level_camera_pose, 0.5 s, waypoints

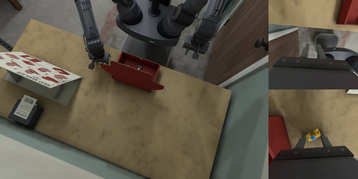R -185 1032 438, 0 100 0, -97 0 26, 53. L 303 898 436, 0 100 0, -93 0 37, 28. Base. Camera 1049, 1 97 26, 100 -1 0
R454758359500600500403500526053 L576725359500600500407500537028 B500500500

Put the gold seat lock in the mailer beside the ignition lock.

R454758359500600500403500526000
